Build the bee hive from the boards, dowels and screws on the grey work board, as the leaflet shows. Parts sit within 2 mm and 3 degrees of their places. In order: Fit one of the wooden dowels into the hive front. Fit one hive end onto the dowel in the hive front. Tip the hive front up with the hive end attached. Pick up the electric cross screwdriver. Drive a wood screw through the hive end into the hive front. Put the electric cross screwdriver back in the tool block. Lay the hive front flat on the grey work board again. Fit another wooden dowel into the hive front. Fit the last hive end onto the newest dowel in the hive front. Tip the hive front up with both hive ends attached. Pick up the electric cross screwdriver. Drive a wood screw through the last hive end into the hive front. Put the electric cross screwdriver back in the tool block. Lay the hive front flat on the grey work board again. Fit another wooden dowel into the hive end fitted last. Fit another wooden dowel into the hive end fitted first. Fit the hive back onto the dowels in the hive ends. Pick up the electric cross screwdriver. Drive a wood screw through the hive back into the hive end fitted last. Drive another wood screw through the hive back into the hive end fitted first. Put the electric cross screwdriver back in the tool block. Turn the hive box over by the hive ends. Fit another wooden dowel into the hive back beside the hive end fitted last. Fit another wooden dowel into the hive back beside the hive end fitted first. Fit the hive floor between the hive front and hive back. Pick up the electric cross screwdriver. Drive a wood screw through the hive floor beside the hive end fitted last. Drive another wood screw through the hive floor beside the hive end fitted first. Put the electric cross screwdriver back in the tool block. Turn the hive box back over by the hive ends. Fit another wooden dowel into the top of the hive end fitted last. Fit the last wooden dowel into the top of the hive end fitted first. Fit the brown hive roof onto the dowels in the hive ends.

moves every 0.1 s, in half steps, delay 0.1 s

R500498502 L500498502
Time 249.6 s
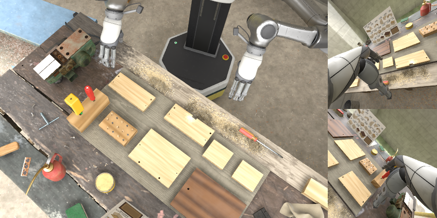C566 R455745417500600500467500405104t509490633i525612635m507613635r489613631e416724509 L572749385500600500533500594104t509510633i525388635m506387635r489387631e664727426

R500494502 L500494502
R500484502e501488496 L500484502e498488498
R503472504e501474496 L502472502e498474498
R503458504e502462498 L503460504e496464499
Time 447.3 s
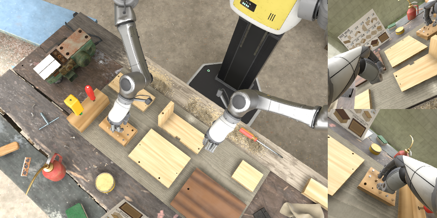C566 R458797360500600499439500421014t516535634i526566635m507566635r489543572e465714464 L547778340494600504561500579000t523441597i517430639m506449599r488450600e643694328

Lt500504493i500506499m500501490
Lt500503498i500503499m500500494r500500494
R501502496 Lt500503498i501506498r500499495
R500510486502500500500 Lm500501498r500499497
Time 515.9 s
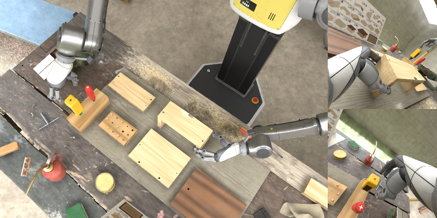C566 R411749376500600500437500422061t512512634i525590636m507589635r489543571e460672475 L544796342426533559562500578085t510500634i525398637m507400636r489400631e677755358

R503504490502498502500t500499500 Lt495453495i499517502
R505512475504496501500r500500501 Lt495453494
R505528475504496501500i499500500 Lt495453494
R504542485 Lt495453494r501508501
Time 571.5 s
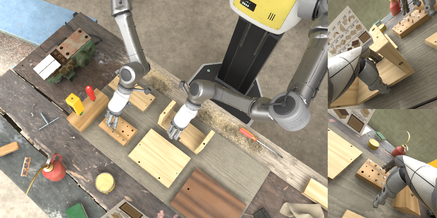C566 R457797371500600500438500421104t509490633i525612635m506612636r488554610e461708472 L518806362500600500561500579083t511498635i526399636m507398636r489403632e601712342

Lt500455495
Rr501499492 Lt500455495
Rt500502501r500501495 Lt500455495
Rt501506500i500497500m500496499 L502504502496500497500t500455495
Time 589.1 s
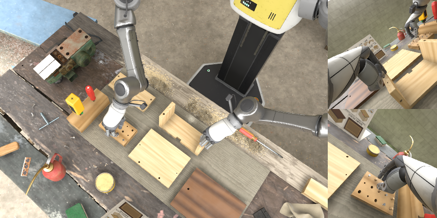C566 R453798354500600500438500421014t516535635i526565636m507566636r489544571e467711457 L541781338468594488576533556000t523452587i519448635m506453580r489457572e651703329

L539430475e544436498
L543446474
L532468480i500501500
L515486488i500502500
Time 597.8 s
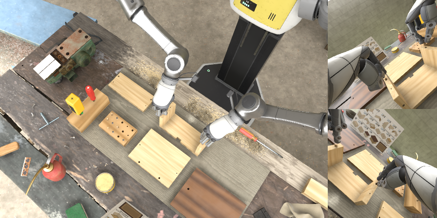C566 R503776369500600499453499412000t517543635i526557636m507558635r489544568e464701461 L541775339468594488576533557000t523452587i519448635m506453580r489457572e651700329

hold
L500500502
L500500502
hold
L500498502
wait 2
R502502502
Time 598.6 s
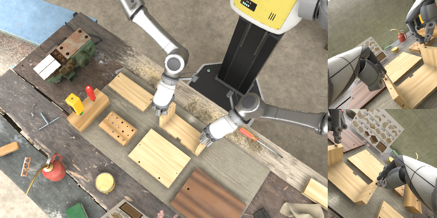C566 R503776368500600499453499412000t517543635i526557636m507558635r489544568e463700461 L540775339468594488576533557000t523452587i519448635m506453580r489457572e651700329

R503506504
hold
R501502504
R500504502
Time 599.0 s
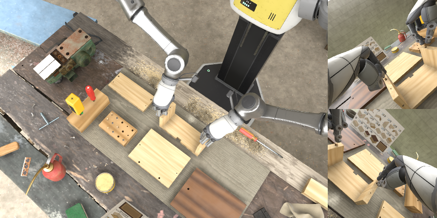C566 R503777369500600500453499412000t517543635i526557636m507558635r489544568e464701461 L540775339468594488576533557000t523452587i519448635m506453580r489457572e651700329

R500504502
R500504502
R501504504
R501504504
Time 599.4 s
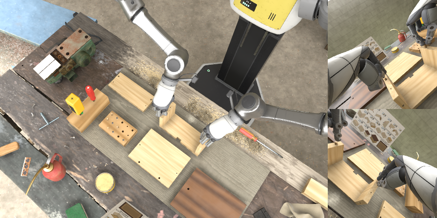C566 R503778369500600500453499412000t517543635i526557636m507558635r489544568e464702461 L540775339468594488576533557000t523452587i519448635m506453580r489457572e651700329

R500504502
R500504502t500504498i500497499m500498499r500501499
hold
hold
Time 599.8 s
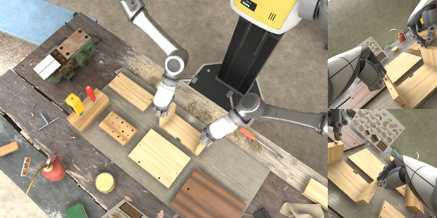C566 R503779369500600499453499412000t517543634i526557636m507557635r489544568e464703461 L540775339468594488576533557000t523452587i519448635m506453580r489457572e651700329

hold
hold
hold
hold
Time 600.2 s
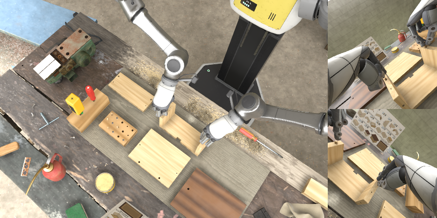C566 R503779369500600499453499412000t517543634i526556636m507557635r489545567e464703461 L540775339468594488576533557000t523452587i519448635m506453580r489457572e651700329

hold
Rt500499500i500501500m500499500
Rm500499500
Rm500500499
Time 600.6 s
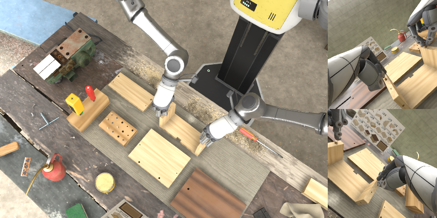C566 R503779369500600499453499412000t517543634i526557636m507557635r489545567e464703461 L540775339468594488576533557000t523452587i519448635m506453580r489457572e651700329

Rt500499500i500501500m500501500
hold
Ri500501500
Ri500501500m500499500
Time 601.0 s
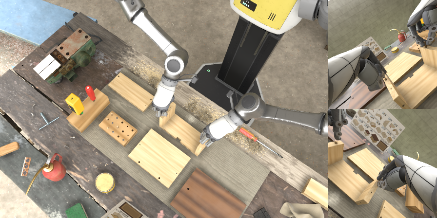C566 R503779369500600500453499412000t517541634i526558636m507557635r489545567e464703461 L540775339468594488576533557000t523452587i519448635m506453580r489457572e651700329

Rt500499500i500501500
Ri500501500
Ri500501500
Rt500499500i500501500
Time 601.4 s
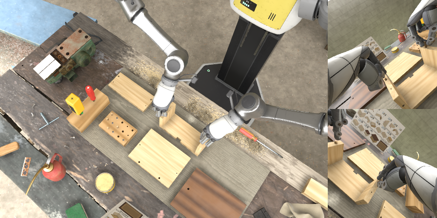C566 R503779369500600500453499412001t517541634i527560636m507557635r489545567e464703461 L540775339468594488576533557000t523452587i519448635m506453580r489457572e651700329

Rt500499500i500501500
Rt500499500i500501500
R500496502i499501500m500505501r500499504
R500480502t499496500i499505500m500510501
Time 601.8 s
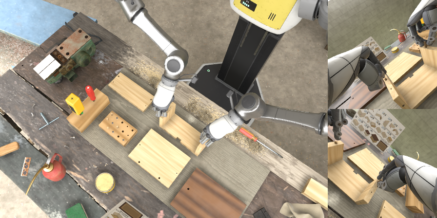C566 R503779369500600500453499412003t517540634i526561636m507557635r489544568e464703461 L540775339468594488576533557000t523452587i519448635m506453580r489457572e651700329

R501464504m500512500e496472501
R493454511m500506500e495464505
R484458520500502500500m500501500e490470519 L497498506
R469492538500506500500m500498500e485490540 L471494526
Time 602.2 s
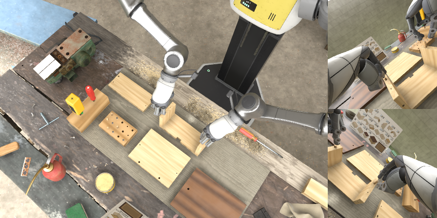C566 R501772370500600499453499412014t516536634i526565636m507568635r489544571e463698462 L540775339468594488576533557000t523452587i519448635m506453580r489457572e651700329

R451530555500508500500e483512555 L442490548e426508502
R442550562500510498500e484524563 L427486558e410508506
R440552564502510498500 L427486560e410504508
R444550564502510500500 L431486559e409510514
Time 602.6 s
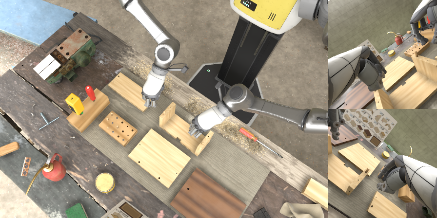C566 R489779383500600500446500416014t516536634i526566636m507566635r489544571e459700477 L526773350468594488576533557000t523452587i519448635m506453580r489457572e633701329

R448548563500510500500 L433486559e410506518
R448548563500510500500 L431486557e412506522
R448552561500508500500 L433488557e413510528
R456558550500506500500 L438494552e423510528
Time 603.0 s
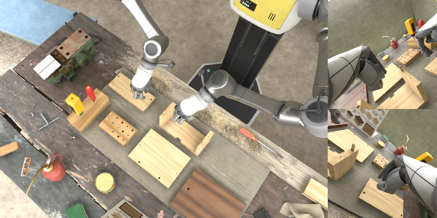C566 R477791396501600500441500420014t516536634i526566636m507566635r489544571e457704491 L511771362468594488576533557000t523452587i519448635m506453580r489457572e615703334

R470562536500506500500 L449502545e433514529
R486548518 L471508526
R499528504 L495508507
R506512499 L506504499
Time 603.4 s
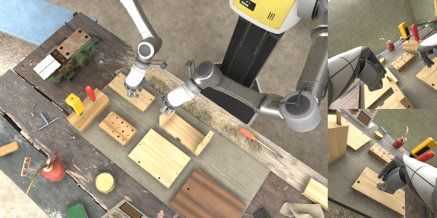C566 R472801401501600500439501421014t516536634i526566636m507566635r489544571e458710495 L503772369468594488576533557000t523452587i519448635m506453580r489457572e606705338

hold
hold
hold
hold
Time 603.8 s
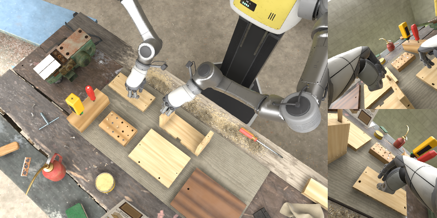C566 R473802401501600500438500421014t516536634i526566636m507566635r489544571e458710495 L503773368468594488576533557000t523452587i519448635m506453580r489457572e606705338

hold
R504496497 L504498497
L506498497
hold
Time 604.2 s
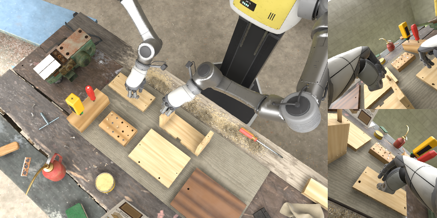C566 R473802401501600500439500421014t516536634i526566636m507566635r489544571e458710495 L503773368468594488576533557000t523452587i519448635m506453580r489457572e606705338

R502498500
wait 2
L502508500
L504518501498498500500
L504522501
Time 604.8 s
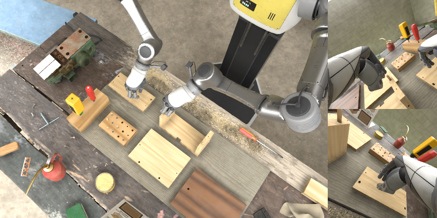C566 R473802401501600500439500421014t516536634i526566636m507566635r489544571e458710495 L503774368468594488576533557000t523452587i519448635m506453580r489457572e606707338

L502522502
L502522502
L504526501i499500500e499514504
L504530499e499516504
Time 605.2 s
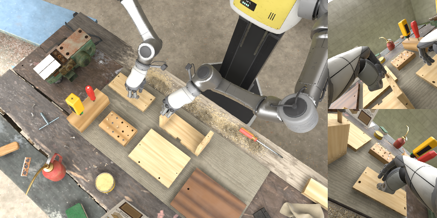C566 R473802401501600500439500421014t516536634i526566636m507566635r489544571e458710495 L503777368468594487575534557000t523452587i519448635m506453580r489457572e606710339

L502536500e497522506
L502540500e499524506
L504544497502500498500e501526506
L504548497e499528508
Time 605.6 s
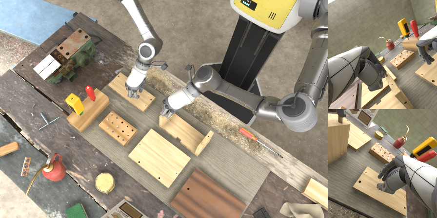C566 R473801401500600500439500421014t516536634i526566636m507566635r489544571e458710495 L503780368467593486575535557000t523452587i518448635m506453580r489457572e606712339

L504546499
L504538499
L504524499
L502500498
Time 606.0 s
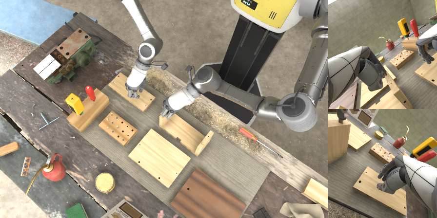C566 R473802401501600500439500421014t516536634i526566636m507566635r489544571e458711494 L503781368466593487575535557000t523452587i518448635m506453580r489457572e606712339

L505472495e503472492
L524448483e520454481
L545434474e543446472
L545450476e545460476
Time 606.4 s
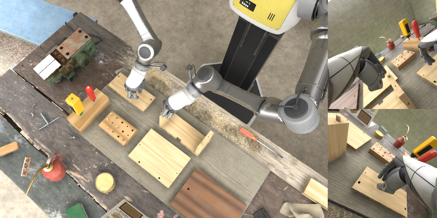C566 R472802401501600500439501421014t516536634i526566636m507566635r489544571e458710495 L505775366468594487575533557000t523452587i519448634m506453580r489457572e608707337

L532472482e530476486
L513488490
hold
L500500500
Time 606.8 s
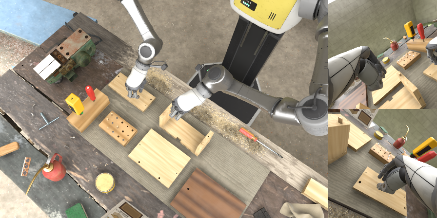C566 R473802401501600500438500421014t516536634i526566636m507566635r489544571e458710495 L511768362468594487575533557000t523452587i519448634m506453580r489457572e615701334

hold
hold
Rt499495501i501507502m500503501r500500501
Rt497481503i501522503m500514503r500498514
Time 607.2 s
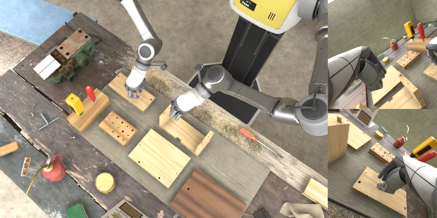C566 R473802401501600500439500421014t516536634i526566636m507566635r489544571e458710495 L511768362468594487575533557000t523452587i519448634m506453580r489457572e615701334

Rt494466501i500537501m500531502r499508540
Rt494461498i498538498m500535501r497548557
Rt496471496i498525496m499532498r499567544
Ri499511497r501559519
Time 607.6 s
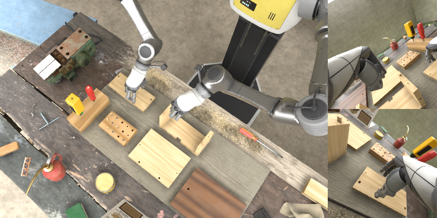C566 R473802401501600500439500421088t510499635i525606637m507599638r488567625e458710495 L511768362468594487575533557000t523452587i519448634m506453580r489457572e615701334

Rm500509498
Rr501510498
R502502502t500502500i500502499m500499499r500502499
R504518501500500502500
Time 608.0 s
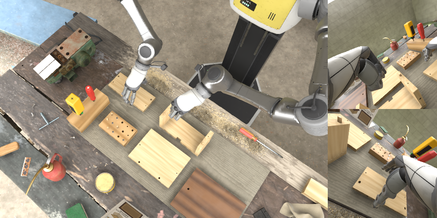C566 R473802401501600500439500421104t509490633i525609636m507612636r489612632e458710495 L511768362468594487575533557000t523452587i519448634m506453580r489457572e615701334

R504532501
R502538502
R502534500
R502524502
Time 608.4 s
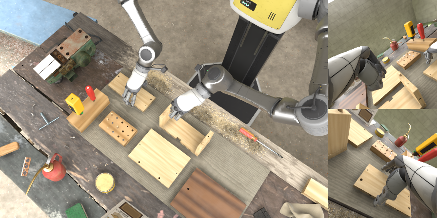C566 R473808401500600500439500421100t509492633i524607637m506611635r489612631e459715494 L511768362468594487575533557000t523452587i519448634m506453580r489457572e615701334

R502512502
R504504499
hold
hold
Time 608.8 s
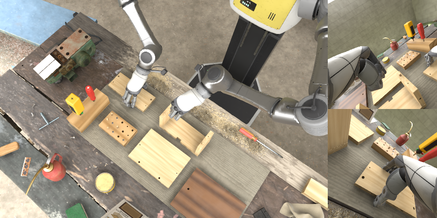C566 R473812401500600500439500421100t509492633i524607637m506611635r489612631e460718494 L511768362468594487575533557000t523452587i519448634m506453580r489457572e615701334

Ri501505498
Ri501506498 Li500499500
Lt499500508i499491502m500500504
Ri500504498 Lt496508531i498471505m499498521r500501514
